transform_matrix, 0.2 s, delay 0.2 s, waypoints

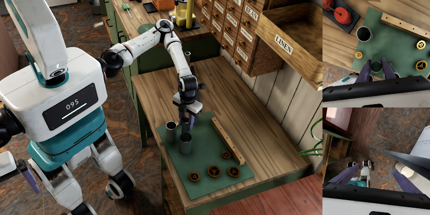R 300 -310 396, -1 0 -100, -22 -97 0, 128. L 310 427 95, 0 0 -100, 100 6 0, 38. Base. Camera 852 -265 1128, -49 48 -72, 71 70 -2
right matrix: 0.974 -0.225 -0.006 0.300 -0.225 -0.974 0.001 -0.310 -0.006 0.000 -1.000 0.396; gripper: 0.128
left matrix: -0.057 0.998 0.000 0.310 0.998 0.057 0.004 0.427 0.004 0.000 -1.000 0.095; gripper: 0.038
base: 0.000 0.000 0.000

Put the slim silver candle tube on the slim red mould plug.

right matrix: 0.977 -0.215 0.000 0.300 -0.215 -0.977 -0.003 -0.310 0.001 0.003 -1.000 0.396
left matrix: -0.072 0.997 -0.001 0.310 0.997 0.072 0.009 0.427 0.010 -0.001 -1.000 0.126; gripper: 0.029
base: -0.001 0.000 0.000
